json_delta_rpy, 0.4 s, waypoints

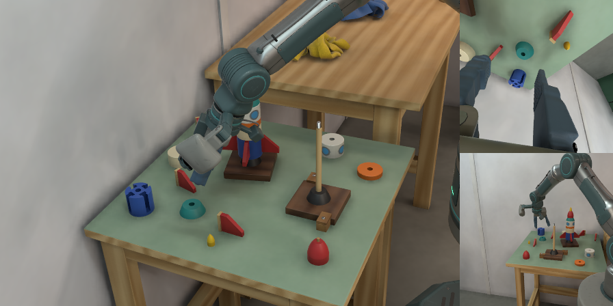R 641 421 125, 41 10 -91, -26 97 -1, 75. Base. Camera 151 1320 823, 36 -77 -54, -92 -38 -7

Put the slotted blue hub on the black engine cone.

{"arm": {"position": {"x": 120.3, "y": 0.3, "z": -46.3}, "rotation": {"roll": 2.1, "pitch": -4.6, "yaw": 24.8}}, "base": {"forward": 0.1, "left": -0.1, "turn_left": 0.0}}
